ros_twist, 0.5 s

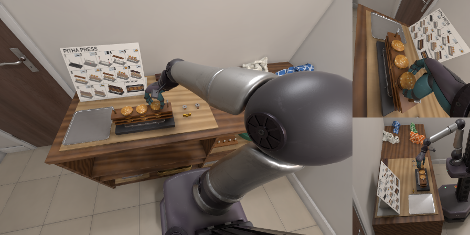R 454 165 146, 0 -1 -100, 65 76 -1, 50, tips 15 13 124, 24 78 126, 6 78 125, -10 41 61, -21 40 55. Base. Camera 14 141 599, 60 -11 -79, -17 -98 0

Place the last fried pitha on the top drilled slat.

twist: {linear: {x: 0.001, y: 0.000, z: -0.018}, angular: {x: 0.00, y: 0.00, z: 0.00}}
gripper: {position: 0.036}
thumb: {thumb_x: -0.003, thumb_y: -0.002, thumb_z: 0.000}
index: {index_x: 0.000, index_y: 0.000, index_z: 0.000}
middle: {middle_x: 0.000, middle_y: 0.000, middle_z: 0.000}
ring: {ring_x: 0.000, ring_y: 0.000, ring_z: 0.000}
little: {little_x: 0.000, little_y: 0.000, little_z: 0.000}
cmd_vel: {linear: {x: 0.000, y: 0.000}, angular: {z: 0.000}}
